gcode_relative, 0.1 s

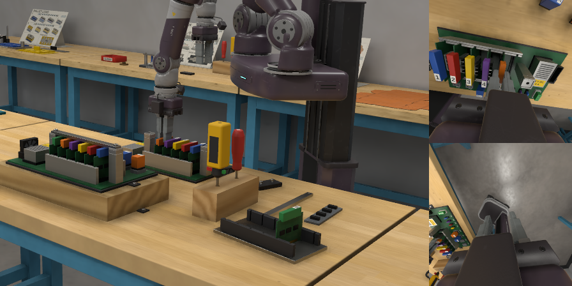R 157 -478 1128, 0 0 -100, -75 -66 0, 40. L 358 -33 952, 0 1 -100, 66 -75 0, 11. Base. Camera 624 1849 1415, -21 -95 -24, -98 21 4

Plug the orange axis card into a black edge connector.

T1 G91 G1 X-0.3 Y0.2 Z0.1
T2 G91 G1 X0.0 Y0.0 Z0.0 A0.0 B0.0 C0.0 S0.0
